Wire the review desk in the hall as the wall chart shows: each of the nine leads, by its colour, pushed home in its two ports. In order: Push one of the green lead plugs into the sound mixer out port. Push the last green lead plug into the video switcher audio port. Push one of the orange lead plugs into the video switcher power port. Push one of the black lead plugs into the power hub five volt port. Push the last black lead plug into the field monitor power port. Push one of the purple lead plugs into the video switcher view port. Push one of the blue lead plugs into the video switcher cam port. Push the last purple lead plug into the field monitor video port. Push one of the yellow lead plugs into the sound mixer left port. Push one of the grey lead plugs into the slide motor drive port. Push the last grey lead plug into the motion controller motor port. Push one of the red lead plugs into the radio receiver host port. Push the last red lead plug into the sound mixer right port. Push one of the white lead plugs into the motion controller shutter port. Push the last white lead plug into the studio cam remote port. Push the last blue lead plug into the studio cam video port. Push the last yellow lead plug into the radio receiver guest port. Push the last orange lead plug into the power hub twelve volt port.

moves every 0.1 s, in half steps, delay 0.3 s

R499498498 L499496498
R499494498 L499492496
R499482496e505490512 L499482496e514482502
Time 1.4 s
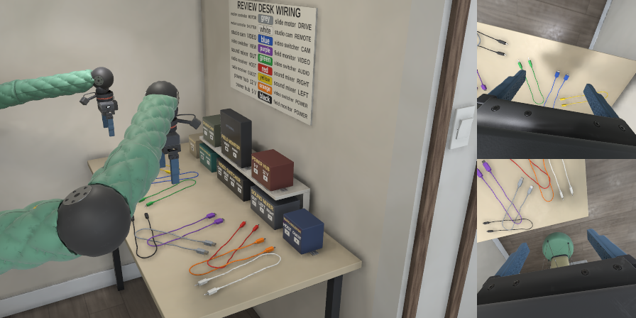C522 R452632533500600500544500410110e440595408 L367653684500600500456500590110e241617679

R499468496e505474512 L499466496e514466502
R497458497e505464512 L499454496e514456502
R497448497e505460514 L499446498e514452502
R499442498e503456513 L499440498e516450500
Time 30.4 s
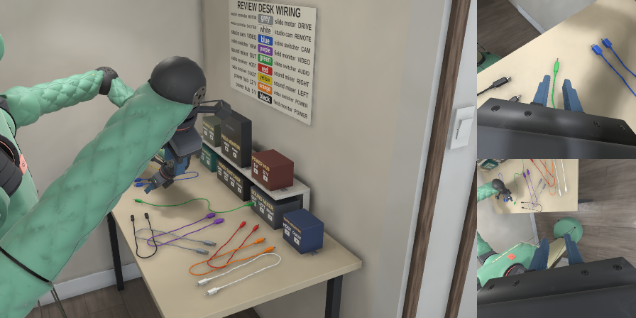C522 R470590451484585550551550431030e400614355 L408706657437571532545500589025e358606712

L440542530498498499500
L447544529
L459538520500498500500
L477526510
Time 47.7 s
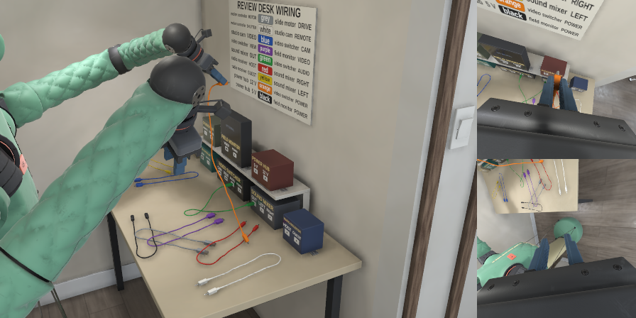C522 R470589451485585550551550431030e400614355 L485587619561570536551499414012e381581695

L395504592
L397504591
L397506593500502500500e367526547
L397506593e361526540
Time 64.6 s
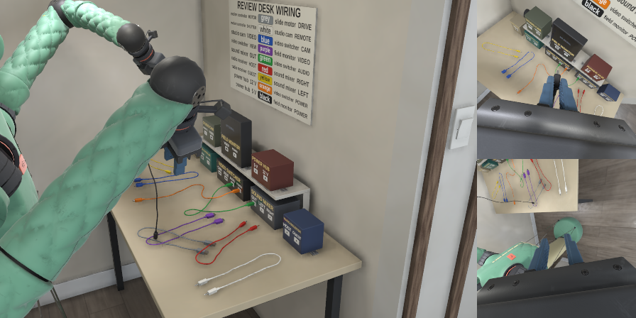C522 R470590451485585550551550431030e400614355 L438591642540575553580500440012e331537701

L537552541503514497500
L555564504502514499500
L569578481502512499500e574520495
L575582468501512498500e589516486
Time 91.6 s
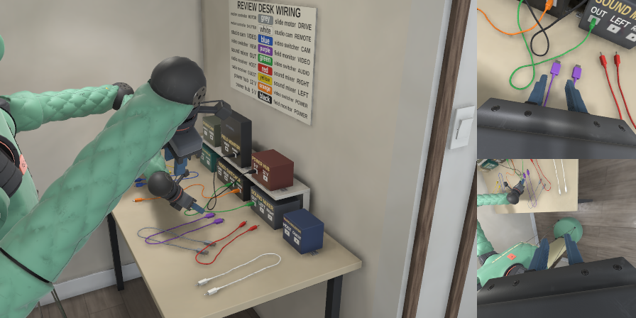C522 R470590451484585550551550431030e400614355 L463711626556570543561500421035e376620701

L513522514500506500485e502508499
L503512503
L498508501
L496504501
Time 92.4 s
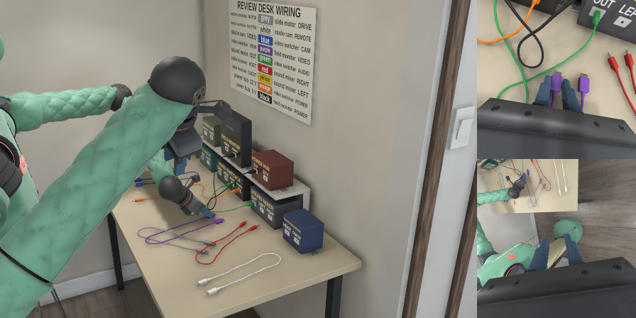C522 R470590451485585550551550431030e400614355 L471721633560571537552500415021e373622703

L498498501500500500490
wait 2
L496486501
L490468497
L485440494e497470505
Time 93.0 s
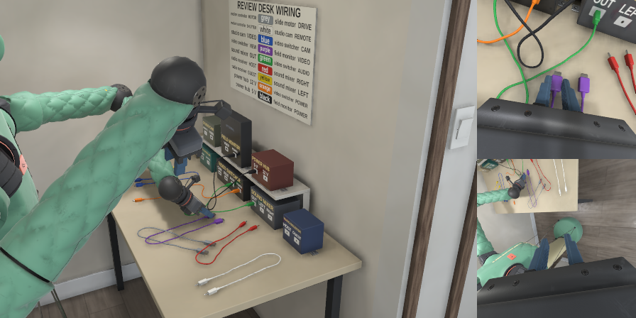C522 R470590451484585550551550431030e400614355 L471721633561571537552500414020e373622703

L477416492e494454507
Re506498502 L473394493e487440511
Re508498502 L473386499e479434515
L481386516e468436518
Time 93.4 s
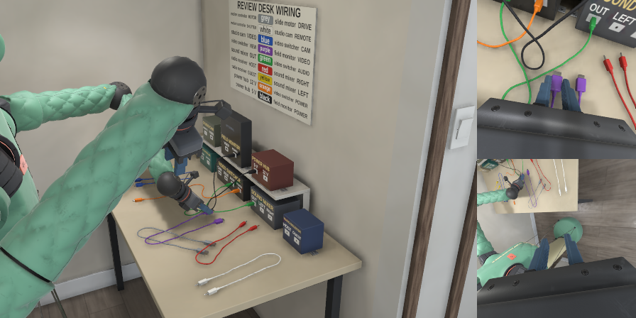C522 R470590451484585550551550431030e400614355 L470714632561571537552500414020e372618704

L489388534500502500500e455434523
L500396554e448438523
L506402570500502500500e439444525
L508420585500502500500e433458526
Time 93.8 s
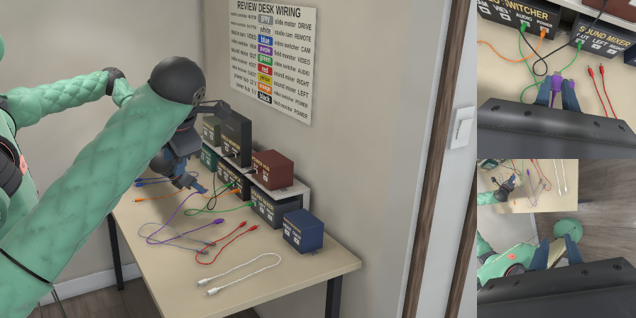C522 R470590451485585550551550431030e400615355 L465691632561571537552500414020e365604709

L509442591500502500500e433476526
L511472600500502500500e440492521
L509502606500504500500e440508523
L500536599e451526520
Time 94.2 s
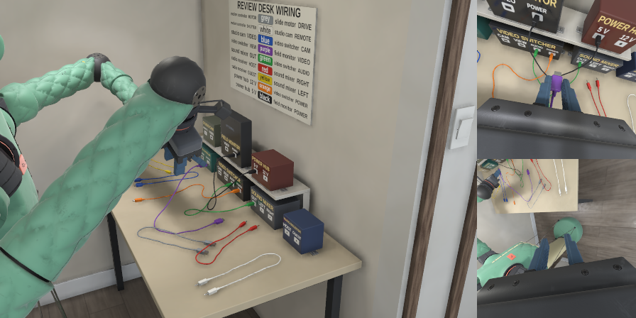C522 R470590451485585550551550431030e400615355 L466670647561571536550500413020e350592715

L493562587501502498500e465536515
L494584575501504498500e481544509
L500596570e492550506
L509596567501502498500e506548502
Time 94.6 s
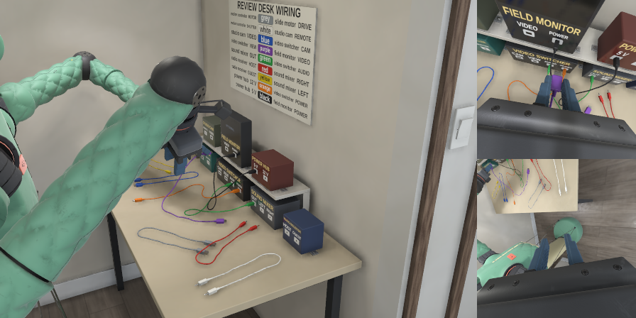C522 R470589451485585550551550431030e400614355 L468670669562571534548500412020e336592720

L520590565501502498500e515548498
L527578555501502498500e526542495
L527572545e536536491
Re508498502 L523558529e536532489
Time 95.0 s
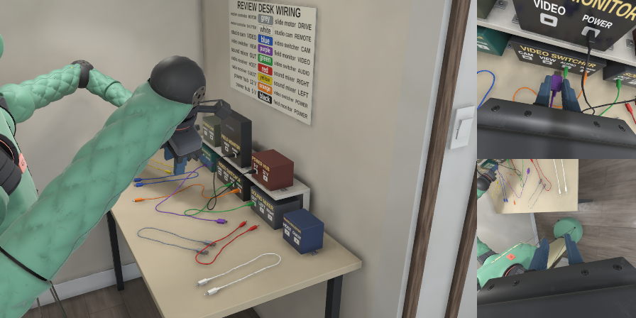C522 R470590451485585550551550431030e400614355 L469691684563570533546500411020e332602722

L516548517e532532490
L511528507e525520492
L505518503e520514493
hold
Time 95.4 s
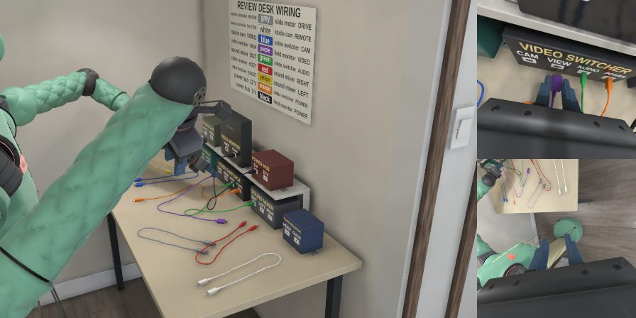C522 R470590451484585550551550431030e400615355 L475708695564570533546500411020e336610721

hold
hold
hold
hold
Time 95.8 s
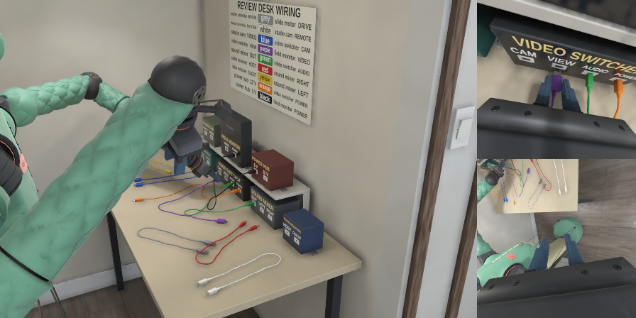C522 R470589451485585550552550431030e400614355 L477712696564570533546500411020e339613720

hold
L503498503
L512498507
L520498511500502500500
L524498512
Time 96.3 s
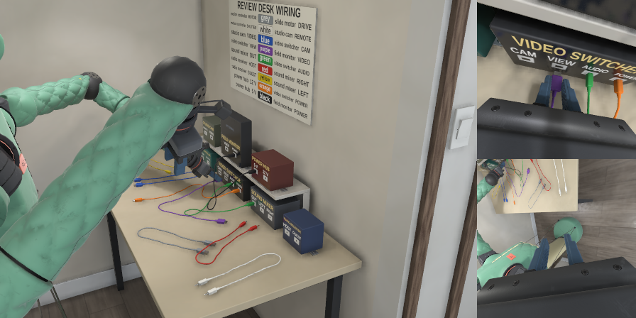C522 R470590451484585550551550431030e400614355 L477712696564570533546500411020e339613720

L522498512
L518498511
L509498506
L507498506
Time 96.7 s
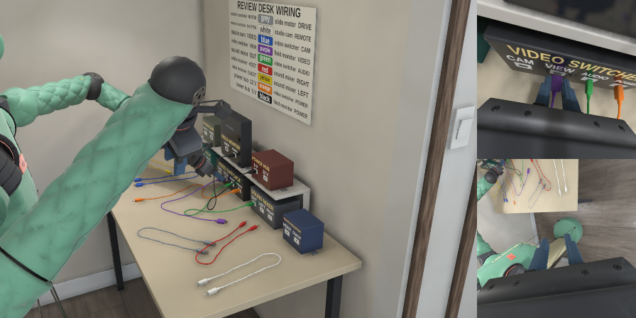C522 R470590451485585550551550431030e400614355 L480713697564570532545500411020e341613719

L508498508
L510498509
hold
L512498507
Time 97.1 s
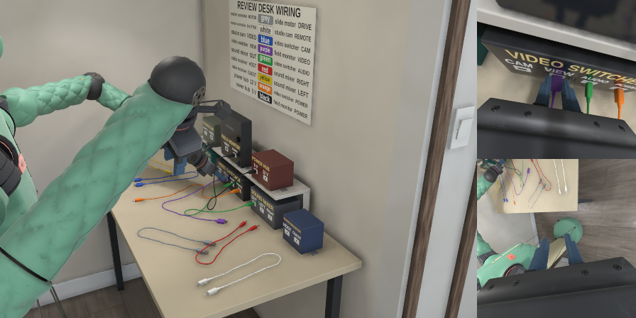C522 R470590451484585550551550431030e400614355 L482713698563571532545500411020e342613719

hold
hold
L498498501501500498500
L498498501501500496514
hold
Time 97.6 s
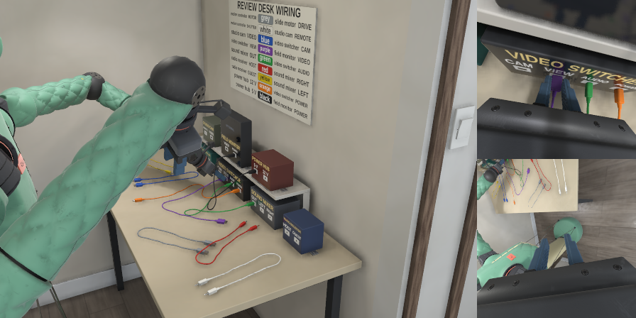C522 R470590451485585550552550431030e400614355 L482712698563571532545500411020e343613719

hold
hold
L494494498
L487488494
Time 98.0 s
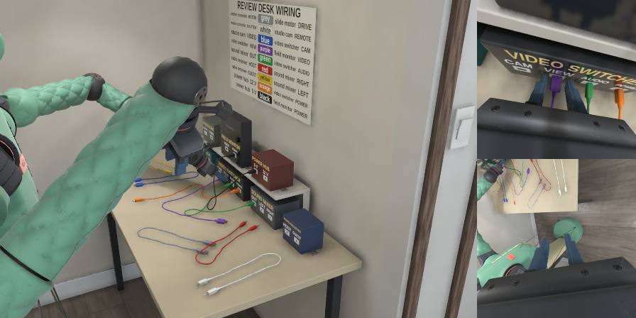C522 R470590451484585550551550430030e400614355 L482713698564570532545500411034e342614719

L478478490
Re508494502 L459462485500504500500e475478510
L442446478499512504500e455462515
Re506492502 L426436474496526507500e433448517
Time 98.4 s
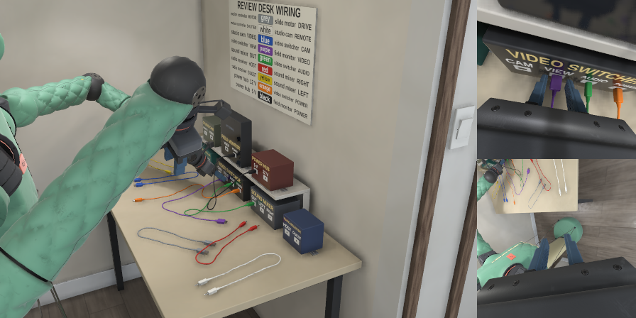C522 R470590451485585550551550431030e400614355 L481712697564570532545500411034e341614719

L421440477495540511500e426440515
L431458486496548514500e440436509
L448474492498550516500e469426500
L459484497498548514500e491424494
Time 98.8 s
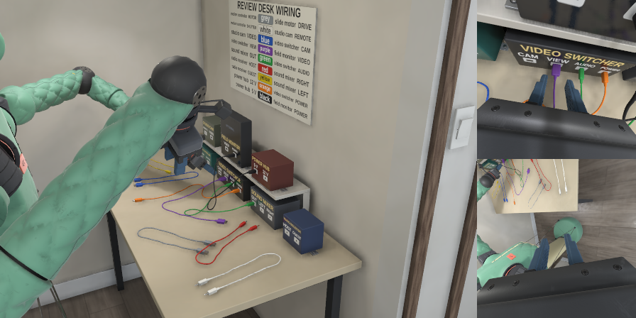C522 R470589451484585550552550431030e399614355 L469701693565572525536500407034e329606723

L468490502499544512500e507430489
L476494506499538510500e515448490
L479496509501536511500e507480496
L479496509502538509500e488524505
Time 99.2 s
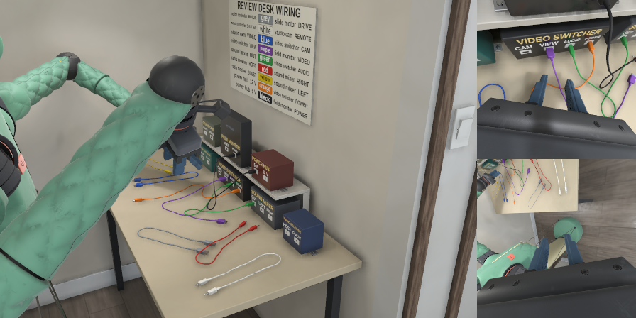C522 R470590451485585550551550431030e399614355 L457695690562579501500501400034e318591724

L476500506500540508500e472564513
L473500509502544509500e472578513
L470500511504548507500e483562508
L466500512504556507500e497538503
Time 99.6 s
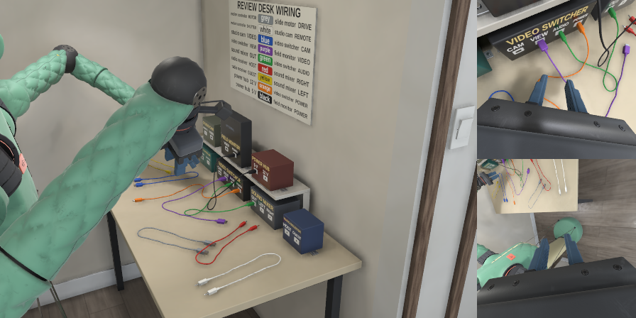C522 R470590451484585550551550431030e400614355 L453694691554583485472501404034e315586723

Re513502506 L458498511505566505500e504528501
L449498511505572503500e502518501
L445498512503574503500
L443496512501574502500
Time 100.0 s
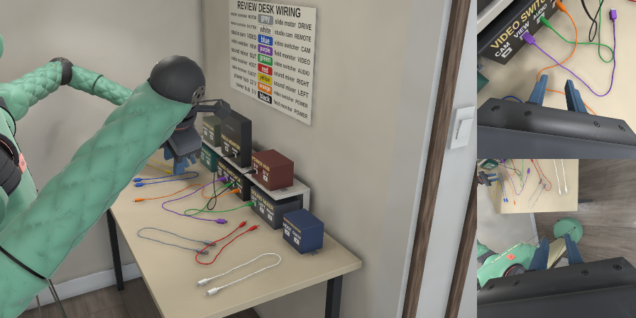C522 R470589451485585550551550431030e399613355 L447695694539587470439500421034e309599725

L439500511500574500500
L435498510496574499500e513506499
L430498508494574500500
L427502510491574502500
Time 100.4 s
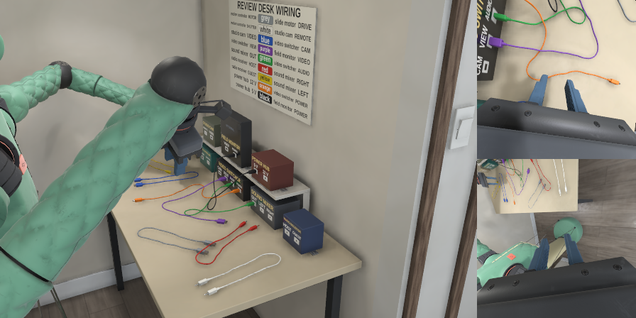C522 R470590451484585550551550431030e400615355 L435695696516588456406500465034e307603726

L423508509489574503500
L423518509488572507500e525508498
L425528511487572509500e536508497
L434538515487574511500e551510495
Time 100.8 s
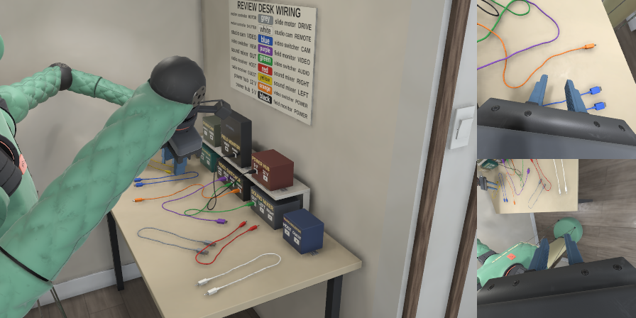C522 R470590451485585550551550431030e400615355 L421695698490586450402500520034e307605726

L447544521488572513500e564518494
L464540528492564516500e571516490
L475536531494556515500e573514489
L487528526497542512500
